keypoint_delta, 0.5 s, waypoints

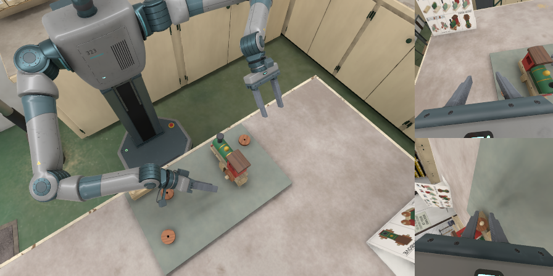R -8 924 263, 80 59 1, -53 71 45, 30. L 236 785 538, 37 75 -55, -83 0 -55, 71. Base. Camera 1008, -2 88 47, 100 3 0

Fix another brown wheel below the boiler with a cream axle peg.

R432469445496510505484513442 L500500500 B500500500
